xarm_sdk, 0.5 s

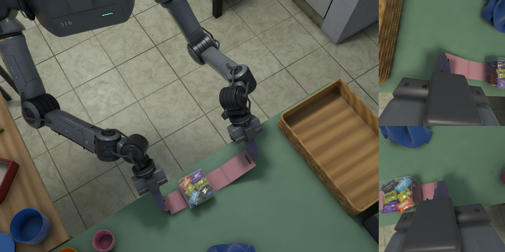R 683 76 61, 69 14 -71, 22 -97 2, 0. L 609 404 77, 68 17 -71, 22 -98 -2, 0. Base. Camera 962 132 1219, -40 8 -91, 26 96 -3
right.set_servo_cartesian([683.3, 76.1, 60.9, 178.3, -44.9, 14.1])
right.set_gripper_position(0)
left.set_servo_cartesian([609.0, 403.7, 76.6, -178.4, -44.8, 11.5])
left.set_gripper_position(0)
base.move(0.0, 0.0, 0.0)

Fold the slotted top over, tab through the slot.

right.set_servo_cartesian([686.5, 62.0, 26.6, 178.5, -44.9, 13.9])
right.set_gripper_position(3)
left.set_servo_cartesian([605.1, 422.0, 28.6, -178.6, -44.8, 11.6])
base.move(-0.2, -0.1, 0.0)
